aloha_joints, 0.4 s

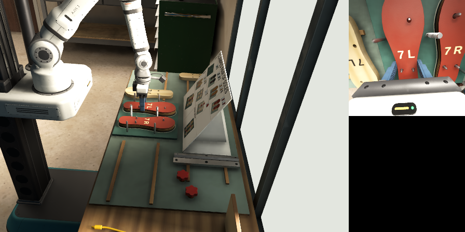R joints -13 36 133 0 11 12, 423 84 49, 0 0 -100, 2 -100 0, 55. Torso joints 536. Base. Camera 578 -1077 811, -1 82 -57, 100 5 6
[-0.226, 0.626, 2.324, 0.002, 0.190, 0.205, 0.50, 0.536, 0.000, 0.000, 0.000]

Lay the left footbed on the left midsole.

[-0.226, 0.632, 2.324, -0.001, 0.182, 0.207, 0.64, 0.536, 0.000, 0.000, 0.000]
